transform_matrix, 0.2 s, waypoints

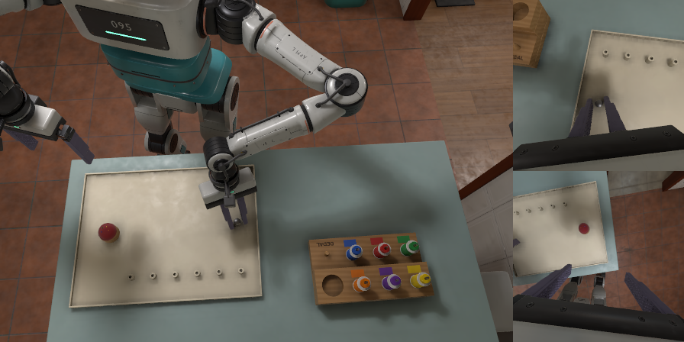R 435 -68 243, 0 0 -100, 0 -100 0, 128. L 438 335 24, 28 19 -94, 58 -81 1, 27. Base. Camera 691 455 1030, -37 -10 -92, -25 97 0
right matrix: 1.000 -0.001 0.000 0.435 -0.001 -1.000 0.001 -0.068 0.000 -0.001 -1.000 0.243; gripper: 0.128
left matrix: 0.764 0.582 0.279 0.438 0.548 -0.814 0.193 0.335 0.339 0.005 -0.941 0.024; gripper: 0.027
base: 0.000 0.000 0.000

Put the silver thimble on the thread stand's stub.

left matrix: 0.765 0.580 0.280 0.438 0.547 -0.814 0.192 0.336 0.340 0.006 -0.940 0.024; gripper: 0.012
